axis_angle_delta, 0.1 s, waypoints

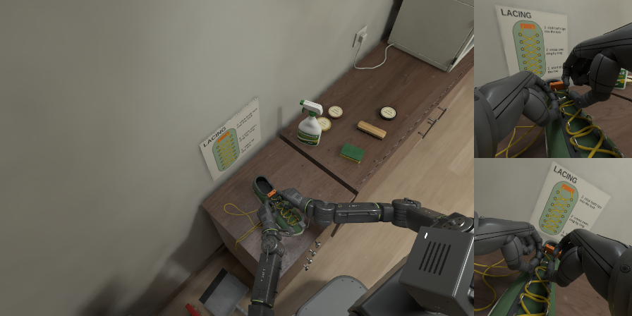R 547 3 114, 44 33 -84, 89 -3 46, 5, tips 14 27 90, 15 52 92, 6 36 63, -8 34 56, -18 32 50. L 558 25 93, 35 -68 -65, -90 -6 -42, 0, tips 15 -32 91, 16 -43 92, 6 -37 55, -8 -35 48, -18 -35 44. Base. Camera 193 322 1295, 46 -22 -86, -59 -80 -10

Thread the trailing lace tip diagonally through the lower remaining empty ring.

right position: 0.2 0.2 -0.5; rotation: -0.56 -0.60 0.58 0.2; gripper: 0.4; thumb: 0.0 0.0 0.0; index: 0.0 -0.1 0.0; middle: 0.0 0.0 0.0; ring: 0.0 0.0 0.0; little: 0.0 0.0 0.0
left position: 0.0 0.0 0.0; rotation: 0.77 -0.38 -0.52 0.7; thumb: 0.1 -0.3 -0.2; index: 0.1 0.4 -0.2; middle: 0.0 0.0 0.0; ring: 0.0 0.1 0.1; little: 0.1 0.1 0.0
base: 0.0 0.0 0.0
